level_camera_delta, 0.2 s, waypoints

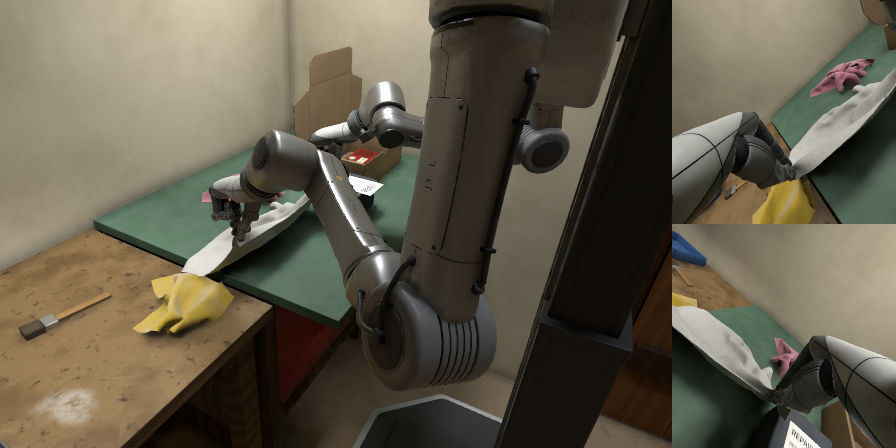R -25 433 975, -15 99 8, -92 -17 35, 0, tips 17 42 135, 18 56 136, 7 48 68, -11 46 61. L -172 432 715, -15 98 9, 74 17 -65, 0, tips 17 -42 135, 18 -57 136, 7 -49 68, -11 -47 60. Base. Camera 1350, 1 50 87, 100 -3 0

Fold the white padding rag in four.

R502501499500500500501t504532486i505469485m500499500r500499501 L502501499500500500500t504468485i506530485m500501501r500501500 B500500500
